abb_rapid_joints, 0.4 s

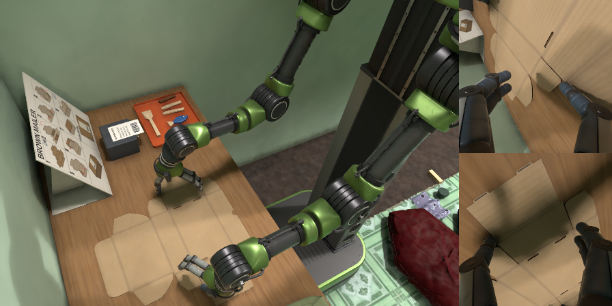R joints -9 17 82 -15 -77 -145, 584 -151 31, -21 10 -97, -88 41 23, 126, tips 0 -74 145, 12 72 147, -12 72 147. L joints 3 23 72 4 -93 -65, 662 155 49, 34 -62 -71, -33 63 -70, 78, tips 0 48 145, 12 -47 147, -12 -47 147. Torso joints 652. Base. Camera 794 513 1019, -34 -56 -76, -88 46 5
T_ROB_R: MoveAbsJ [-9.0,17.3,82.1,-14.9,-76.9,-145.4], vmax, fine, tool0;
T_ROB_R: g_MoveTo 126.1;
T_ROB_R: Set_thumb [0.0,-73.9,145.1];
T_ROB_R: Set_index [11.5,71.5,146.5];
T_ROB_R: Set_middle [-11.5,71.5,146.5];
T_ROB_L: MoveAbsJ [3.0,23.5,71.7,4.1,-92.6,-64.5], vmax, fine, tool0;
T_ROB_L: g_MoveTo 78.0;
T_ROB_L: Set_thumb [0.0,48.3,145.5];
T_ROB_L: Set_index [11.5,-46.8,147.0];
T_ROB_L: Set_middle [-11.5,-46.8,147.0];
Set_torso [651.7];
Set_base [0.0,0.0,0.0];

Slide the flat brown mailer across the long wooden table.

T_ROB_R: MoveAbsJ [-10.4,6.8,95.8,-14.8,-81.3,-145.1], vmax, fine, tool0;
T_ROB_R: g_MoveTo 124.4;
T_ROB_R: Set_thumb [0.0,-69.1,146.3];
T_ROB_R: Set_index [11.5,71.6,146.5];
T_ROB_R: Set_middle [-11.5,71.6,146.5];
T_ROB_L: MoveAbsJ [3.6,11.7,88.1,4.6,-97.6,-64.9], vmax, fine, tool0;
T_ROB_L: g_MoveTo 83.8;
T_ROB_L: Set_thumb [0.0,54.2,145.0];
T_ROB_L: Set_index [11.5,-47.2,147.0];
T_ROB_L: Set_middle [-11.5,-47.2,147.0];
Set_base [0.0,-0.1,0.0];
